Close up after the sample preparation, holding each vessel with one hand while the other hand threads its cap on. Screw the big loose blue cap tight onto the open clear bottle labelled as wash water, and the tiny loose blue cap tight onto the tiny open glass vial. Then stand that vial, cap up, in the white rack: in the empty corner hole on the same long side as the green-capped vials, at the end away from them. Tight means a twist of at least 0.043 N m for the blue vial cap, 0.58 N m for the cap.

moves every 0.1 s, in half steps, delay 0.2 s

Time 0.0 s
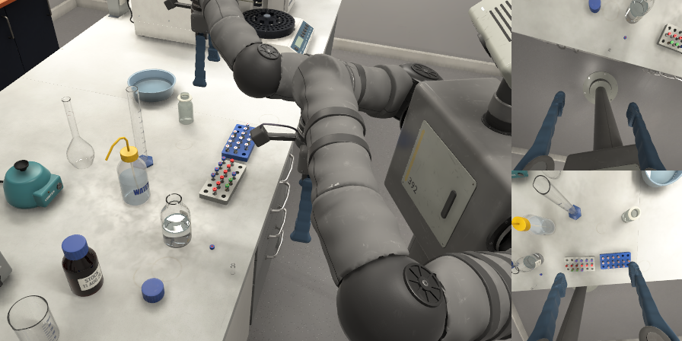C541 R474643506500600501517499599124e506600432 L529646386500600500517500598124e537591304

hold
R493500507505492505500
R480500517514482514500
R463500527525470523500
R451500537534460530500
R441498540543450535500
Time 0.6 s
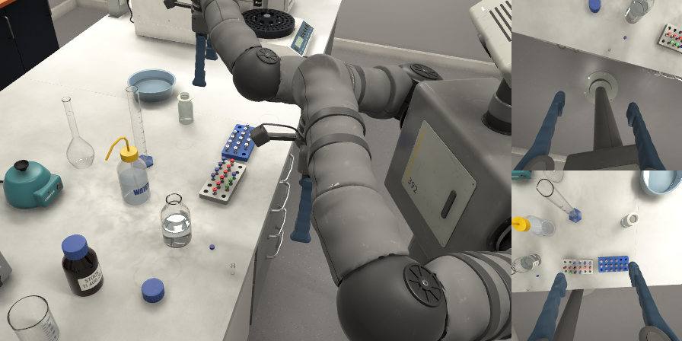C541 R472643508496600505511496599124e506602431 L529646386500600500517500599124e537591304

R433496543550444538500
R429494542555440537500
R427492540559440536500
R428490532563438536500
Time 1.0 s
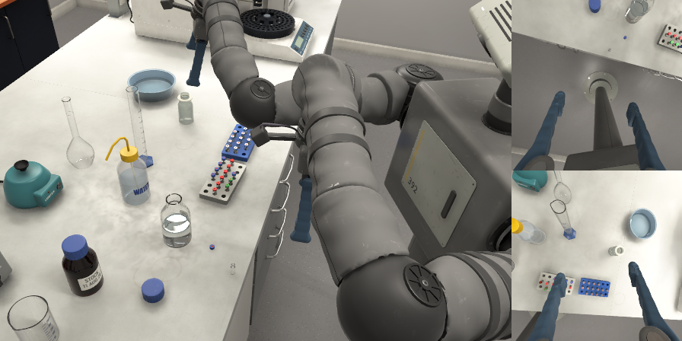C541 R462643514472593524485471594124e505615427 L529646386500600500517500599124e537591304

R430488522567436535500
R435488511569436535500
R439488500571438535500
R448486489573438534500
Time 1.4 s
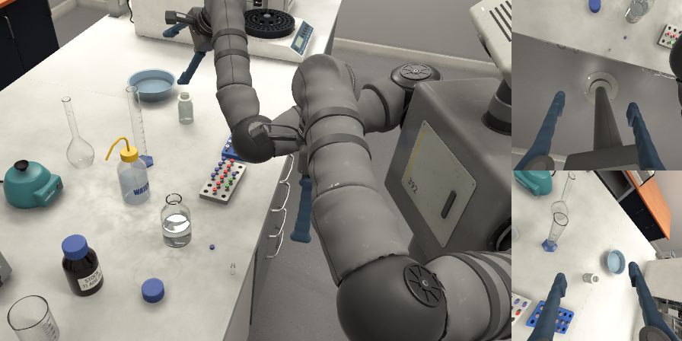C541 R449641519442572539464435566124e506635425 L529646386500600500517500598124e537591304

R455484478575436534500
R464482471575434530500
R473480467572432529500
R481478462570430525500
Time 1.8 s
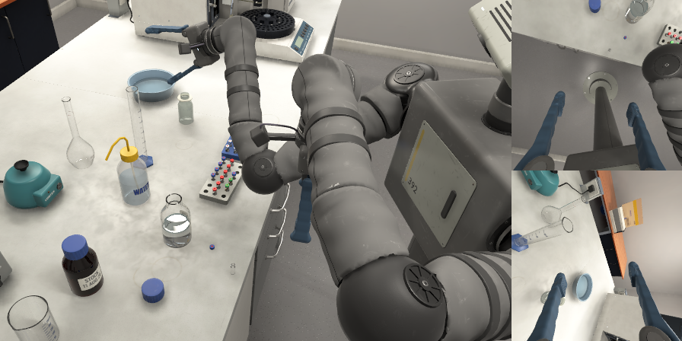C541 R440639517416541536463409517124e512658427 L529646386500600500517500599124e537591304

R490476459569428521500
R500476454569428515500e507542596
R509474448566428509500e497518599
R516476441563430502500e489500598
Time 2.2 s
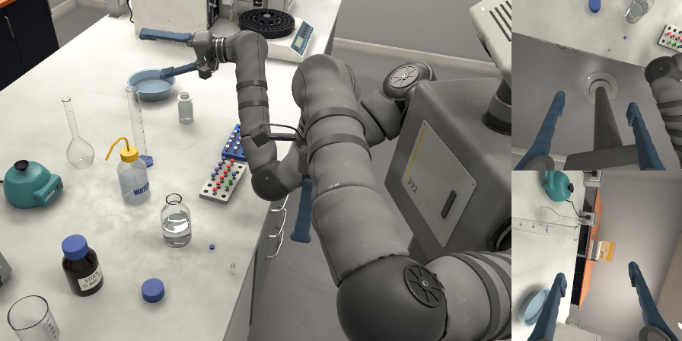C541 R437636511403520515477407472124e518674439 L529646386500600500517500599124e537591304

R525480434560430496500e487492601
R530484427557434488500e495494614
R536486422554440481500e519508655
R539488412551448471500e546508702
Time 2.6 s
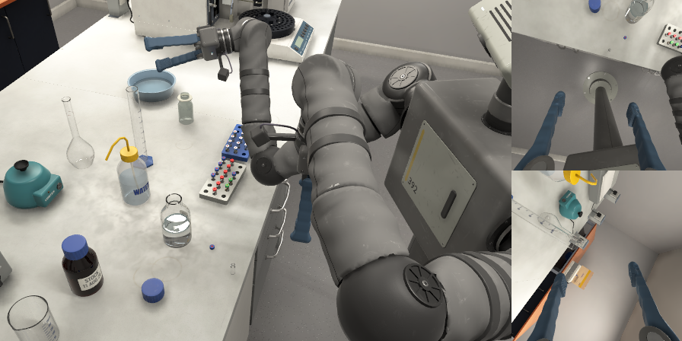C541 R440631499405519476503428431124e517677455 L529646386500600500517500598124e537591304

R539496402547454461500e559484728
R539506388542462454500
R538512380537470449500e529398682
R536518376533482445500e507364642
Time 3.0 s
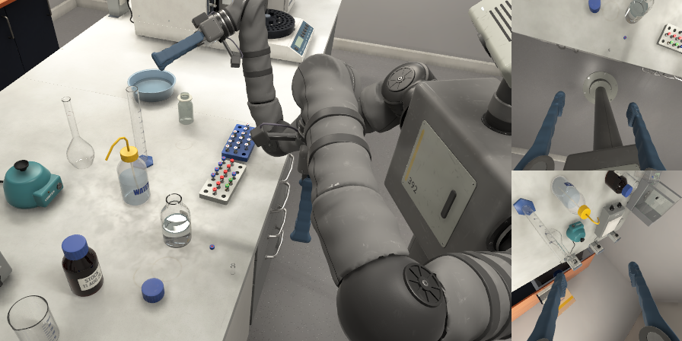C541 R445629485418540460516448416124e523677484 L529646386500600500517500598124e537591304

R531524375531492443460e483346595
R529532375526502442460e459348542
R529536373522512440460e443358494
R527542373520522443500e436370458
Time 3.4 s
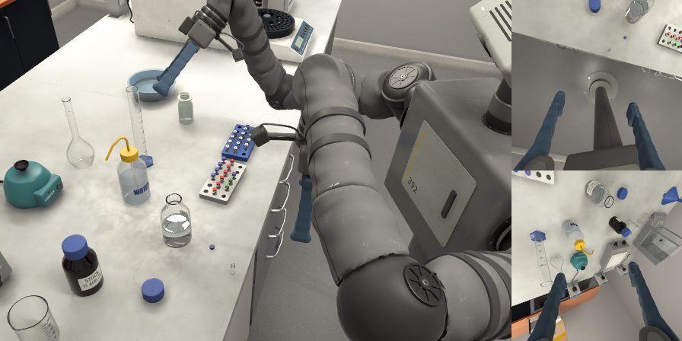C541 R452632463441571462514463408124e525657510 L529645386500600500517500599124e537591304

R525548371519532445500
R521556370519542447460e436386418
R519562370520550451500e440398401
R513570373518556455500e447410390
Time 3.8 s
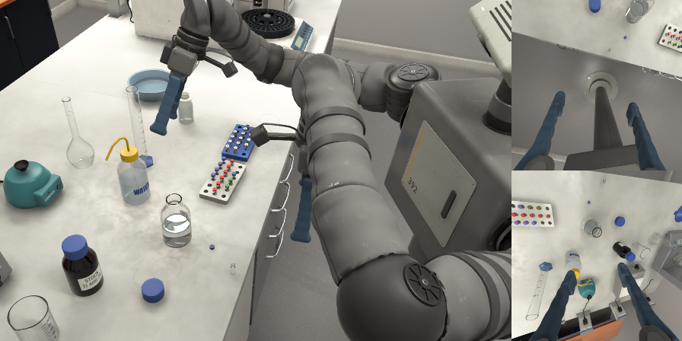C541 R457641438471593480490476403075e515635506 L529645386500600500517500598124e537591304

R510580378517560461500
R502592383516564470500
R499602385513566476500
R491612390510564485500
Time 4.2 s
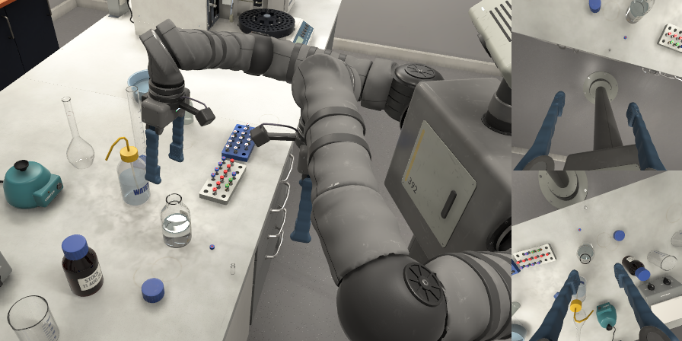C541 R461654416494600497456494410071e505619488 L529645386500600500517500599124e537591304

R484622397507560491500
R478628410504554497500
R473634423499548504500e500588423
R472628439495538509500e507592445
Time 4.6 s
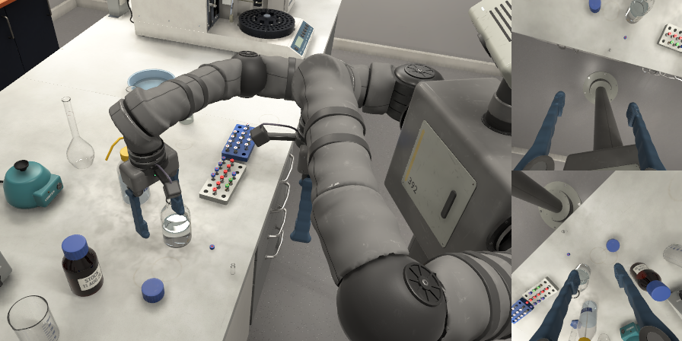C541 R460671399504600504430506429071e500621467 L529645386500600500517500599124e537591304

R471620453493530511500
R476596469493522511500
R484568484495516509500
R489538495
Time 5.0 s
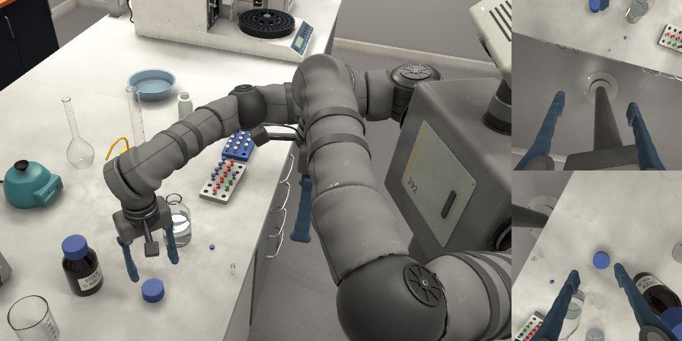C541 R456696387503600502414504449071e500636455 L529646386500600500517500599124e537591304

hold
R496504501500502502500
hold
hold
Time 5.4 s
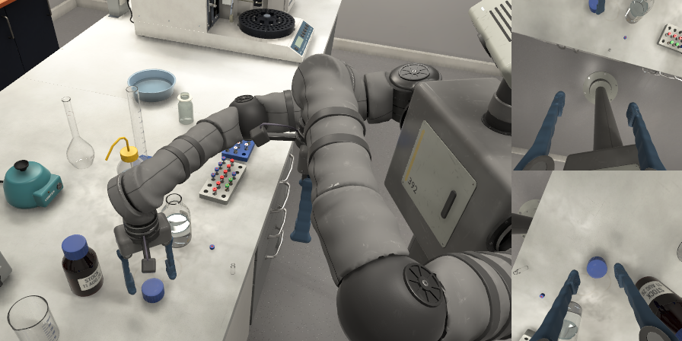C541 R455703385501600500412500453071e502642454 L529646386500600500517500598124e537591304

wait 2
R500504500
R500510500
R500522502
R500530502
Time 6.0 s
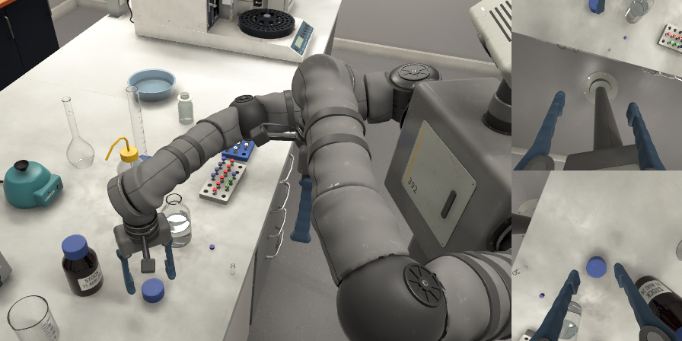C541 R454703385500600500411500454071e502642454 L529646386500600500517500599124e537591304

R500536502
R500536502
R500530500
R500522500
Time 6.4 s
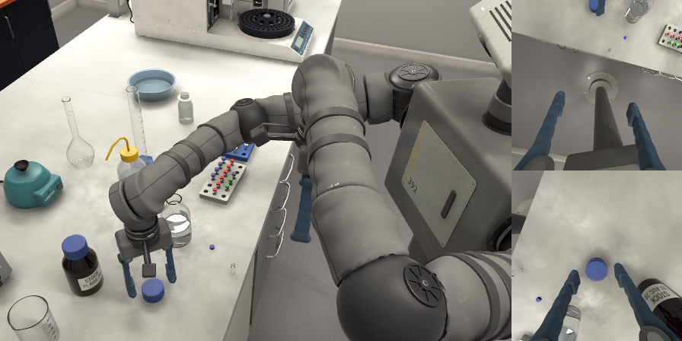C541 R454708385500600500411500454071e502644454 L529646386500600500517500599124e537591304

hold
hold
hold
R498500500500500500460
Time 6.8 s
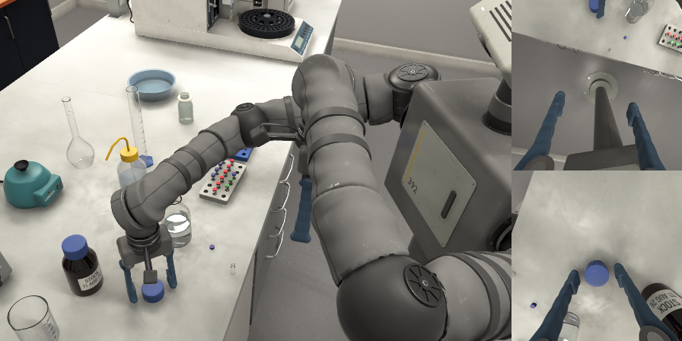C541 R455712385500600500411500454071e503646454 L529646386500600500517500599124e537591304

R498500500500500500460
R500500500500500500460
hold
hold
R500500500500500500460
